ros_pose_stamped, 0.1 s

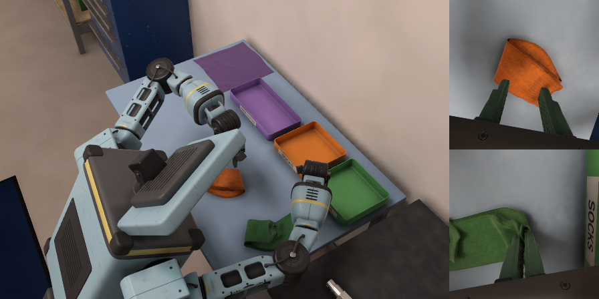R 611 -63 855, -5 -4 -100, 99 14 -5, 5. L 427 172 940, 0 0 -100, -100 7 0, 41. Base. Camera 59 -738 2167, 24 61 -76, 92 -40 -3
right_pose: {position: {x: 0.6106, y: -0.0633, z: 0.8546}, orientation: {x: -0.656, y: -0.754, z: 0.031, w: 0.004}}
right_gripper: {position: 0.0045}
left_pose: {position: {x: 0.4273, y: 0.1716, z: 0.9403}, orientation: {x: 0.681, y: -0.732, z: 0.000, w: 0.001}}
left_gripper: {position: 0.0409}
base: {forward: 0.0000, left: 0.0000, turn_left: 0.000}

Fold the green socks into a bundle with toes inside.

right_pose: {position: {x: 0.5868, y: -0.0667, z: 0.8886}, orientation: {x: -0.686, y: -0.727, z: 0.006, w: -0.032}}
right_gripper: {position: 0.0000}
left_pose: {position: {x: 0.4268, y: 0.1714, z: 0.9406}, orientation: {x: 0.681, y: -0.733, z: 0.000, w: 0.001}}
base: {forward: 0.0000, left: -0.0002, turn_left: 0.000}
